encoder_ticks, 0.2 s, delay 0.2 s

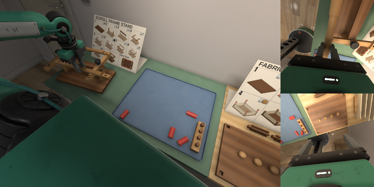R joints 116 65 -93 118 -70 103 -125, 461 -319 388, 0 0 -100, 0 -100 0, 110. L joints 50 114 -61 124 -81 75 -63, 321 564 227, 0 -1 -100, 97 25 0, 23. Torso joints 667. Base. Head 37 53. Camera 112 45 650, 48 36 -80, 60 -80 0
3373,2788,985,3393,1250,3215,627,110,2621,3344,1354,3454,1122,2898,1331,23,667,0,0,2048,2464,2649

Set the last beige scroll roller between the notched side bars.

3372,2787,984,3392,1249,3215,627,110,2617,3391,1272,3380,1134,2832,1228,0,667,0,0,2048,2463,2648
